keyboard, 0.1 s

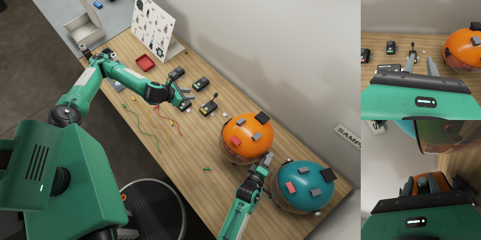R 274 1043 318, 58 20 79, -16 98 -13, 39. L -62 905 591, 68 65 34, 45 0 -90, 33. Base. Camera 1205, -11 89 45, 99 12 0

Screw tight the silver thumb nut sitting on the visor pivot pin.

R> a1 i1 l1 x17
